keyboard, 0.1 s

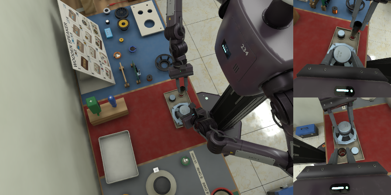R 151 1069 476, 14 76 -64, -98 1 -21, 26. L 159 1092 366, -31 74 59, 89 0 47, 56. Base. Camera 1149, -2 93 37, 100 3 0

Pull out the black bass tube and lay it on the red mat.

R> a14 r9 s6 e3 x14 L> x14
